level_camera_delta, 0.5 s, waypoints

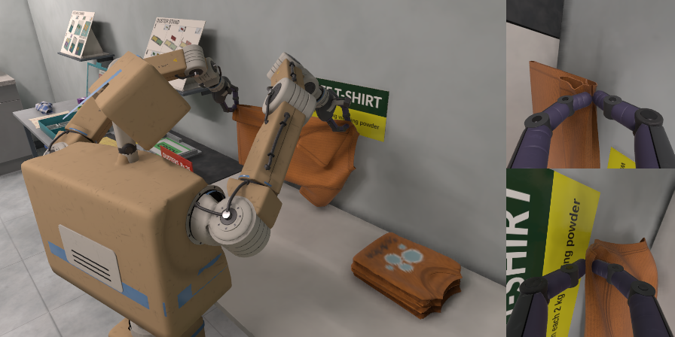R 268 420 1149, 62 66 42, -39 72 -57, 0, tips 0 -9 145, 0 7 145. L -86 419 1392, 34 69 64, 39 -72 57, 0, tips 0 10 144, 0 -6 143. Base. Camera 1579, -2 44 90, 100 5 0

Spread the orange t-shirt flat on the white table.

R478547469493500505500t500513494i500482490 L480548469493500504500t500475486i500530479 B500500500
